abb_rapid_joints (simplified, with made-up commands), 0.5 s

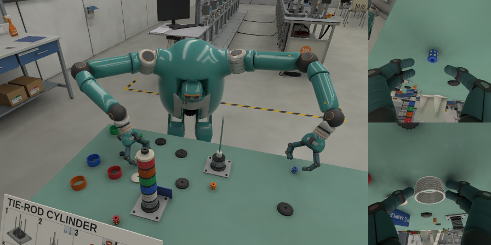R joints 80 85 -73 116 -90 46 77, 483 -232 14, 20 38 -90, -87 49 1, 59, tips 0 -39 137, 12 38 138, -12 38 138. L joints 104 90 -111 75 -31 55 11, 539 436 45, 18 -47 -86, 86 50 -9, 55, tips 0 37 134, 12 -36 135, -12 -35 135. Torso joints 408. Base. Camera 1316 -42 746, -84 0 -54, 0 100 1
T_ROB_R: MoveAbsJ [79.8,85.2,-72.7,115.5,-90.2,45.9,77.4], v10, fine, tool0;
T_ROB_R: g_MoveTo 59.2;
T_ROB_R: Set_thumb [0.0,-38.7,137.2];
T_ROB_R: Set_index [11.5,37.7,138.1];
T_ROB_R: Set_middle [-11.5,37.6,138.2];
T_ROB_L: MoveAbsJ [104.4,90.0,-110.7,74.8,-31.2,55.3,11.3], v10, fine, tool0;
T_ROB_L: g_MoveTo 55.3;
T_ROB_L: Set_thumb [0.0,36.9,134.4];
T_ROB_L: Set_index [11.5,-35.7,135.4];
T_ROB_L: Set_middle [-11.5,-35.4,135.4];
Set_torso [407.7];
Set_base [0.0,0.0,0.0];

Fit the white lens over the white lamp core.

T_ROB_R: MoveAbsJ [79.2,84.9,-73.0,115.5,-91.5,45.0,77.9], v20, fine, tool0;
T_ROB_R: g_MoveTo 35.1;
T_ROB_R: Set_thumb [0.0,-31.4,136.0];
T_ROB_R: Set_index [11.5,30.6,134.3];
T_ROB_R: Set_middle [-11.5,30.3,134.3];
T_ROB_L: MoveAbsJ [104.4,89.9,-110.7,74.7,-31.2,55.3,11.3], v10, fine, tool0;
T_ROB_L: Set_thumb [0.0,37.4,133.7];
T_ROB_L: Set_index [11.5,-35.1,135.0];
T_ROB_L: Set_middle [-11.5,-34.8,135.2];
